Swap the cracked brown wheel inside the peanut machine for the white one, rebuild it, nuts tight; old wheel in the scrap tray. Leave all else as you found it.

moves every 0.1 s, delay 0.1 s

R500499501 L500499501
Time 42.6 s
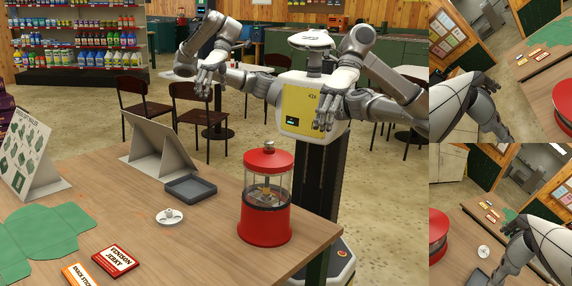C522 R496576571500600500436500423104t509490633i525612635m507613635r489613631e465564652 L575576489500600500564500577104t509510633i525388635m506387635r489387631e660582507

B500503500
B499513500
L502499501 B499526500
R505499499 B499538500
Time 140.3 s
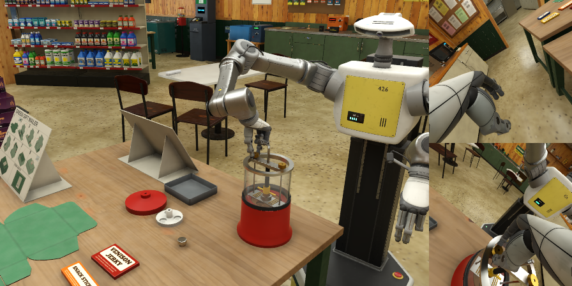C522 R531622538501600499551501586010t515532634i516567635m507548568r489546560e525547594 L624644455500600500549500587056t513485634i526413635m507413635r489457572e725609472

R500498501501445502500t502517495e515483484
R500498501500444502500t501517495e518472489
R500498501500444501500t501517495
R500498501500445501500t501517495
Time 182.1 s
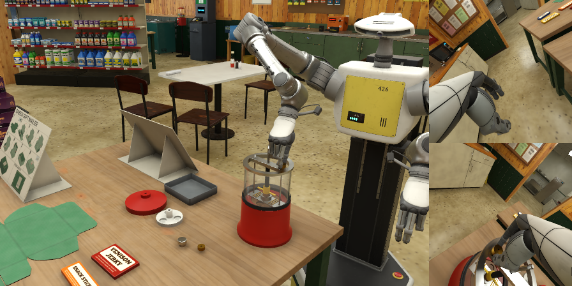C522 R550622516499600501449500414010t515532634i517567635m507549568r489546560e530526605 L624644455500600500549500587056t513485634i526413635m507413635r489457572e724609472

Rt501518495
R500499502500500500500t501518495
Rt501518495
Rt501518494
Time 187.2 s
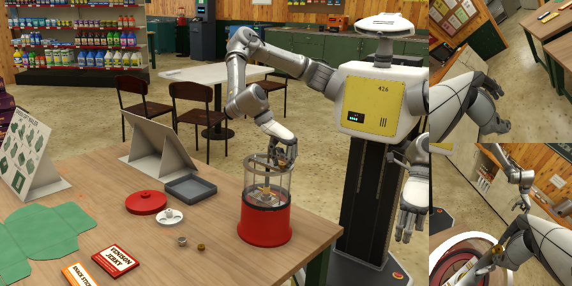C522 R550622516500600500588500453010t516533634i517570635m507547579r489544571e524538605 L624644455500600500549500587056t513485634i526413635m507413635r489457572e724609472

Rt501516495i502483495m500500496r500500497
R500499501500495500500t501516495m500500497r500500497
R500499501500476500500t501515495m500500497r500500497
R500499501500457500500t501515495m500500497r500500497
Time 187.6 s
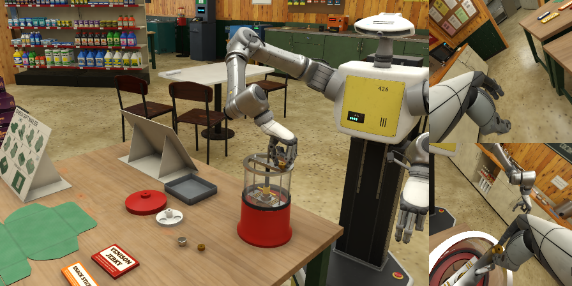C522 R551622517500600500594500465009t516533634i516569635m507548575r489544566e524540602 L624644455500600500549500587056t513485634i526413635m507413635r489457572e725609472

R500499501501447500500t501515496m500500497r500501497
R500499501501445500500t501515496m500500497r500501497e521516449
R501499501501445500500t501514496m500500497r500501497
R500499502501445501500t501514496m500500497r500501497
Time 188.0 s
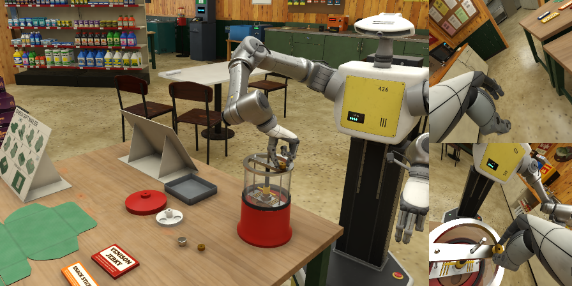C522 R551622516501600499592499539009t516534634i516569635m507548571r489545563e530546584 L624644455500600500549500587056t513485634i526413635m507413635r489457572e724609472

R500499502501445501500t501515496m500500497
R500499502501445501500t501515496m500501497r500501499e529500464
R500499502501445501500t501515495r500501499
R499499502500445502500t501515495
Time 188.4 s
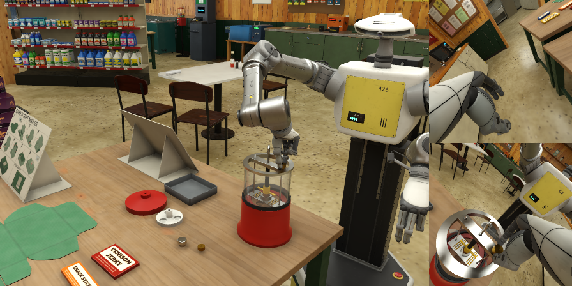C522 R551622516501600500539500592009t516533634i516569635m507549568r489546560e540546572 L624644455500600500549500587056t513485634i526413635m507413635r489457572e724609472

R499499502500445502500t501515495
R499499502500445501500t501515495e519481491
R499499501501445501500t501515495
R498499501500445501500t501515495
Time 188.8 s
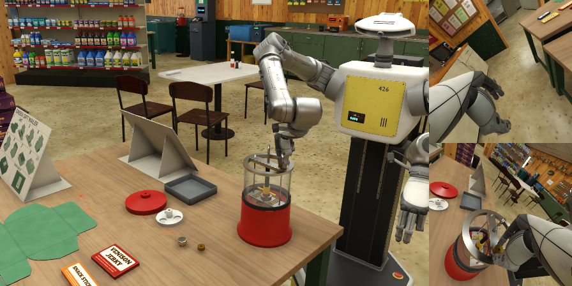C522 R551622516501600500462500593010t516533634i516568635m507549567r489546560e547538569 L624644455500600500549500587056t513485634i526413635m507413635r489457572e724609472

R499499501500446501500t501516495
R498498501500446501500t501515495
R499499501500446501500t501516495e496479520
R499499501500446500500t501516495
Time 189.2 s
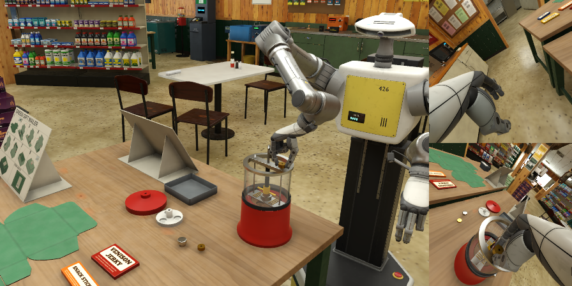C522 R550622517500600501408500539010t516532634i517567635m507549567r489546560e547529576 L624644455500600500549500587056t513485634i526413635m507413635r489457572e724609472

R499499500500446500500t501517495
R499499500499446500500t501517495e480489535
R499499501499446500500t501517495
R500499501499446499500t501516496i502486496
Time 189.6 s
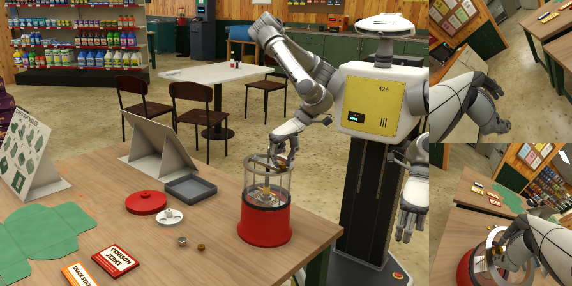C522 R550622516499600501407500463010t515532634i517567635m507549567r489546560e539524589 L624644455500600500549500587056t513485634i526413635m507413635r489457572e724609472

R500499501500446499500t501516496e470507545
R499499501499451499500t501517495
R499499501499470499500t501518495
R499499501499489499500t501517495
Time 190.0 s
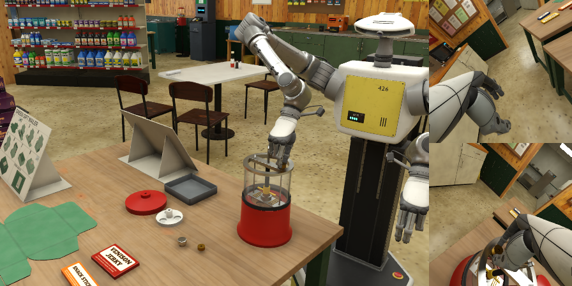C522 R550622516499600500448500415010t515532634i517567635m507549567r489546560e530527605 L624644455500600500549500587056t513485634i526413635m507413635r489457572e725609472

Rt501517495
Rt501517495
Rt501512497i502490497
R500499501499503499500t500503499i500497499
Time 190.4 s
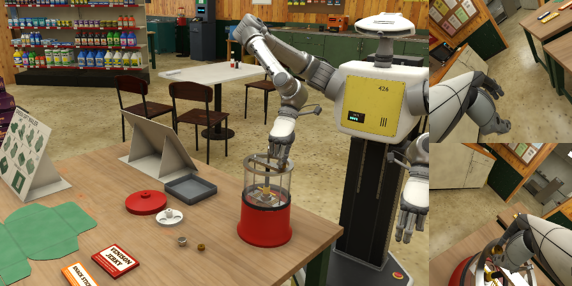C522 R550622516499600500449500414010t515531634i517567635m507549567r489546560e529527606 L624644455500600500549500587056t513485634i526413635m507413635r489457572e724609472

R500499501500510499500t500499500i500501500
R500500501500527499500e514494476
R500500501500544499500i500501500
R501499500500553500500t500499500i500501500
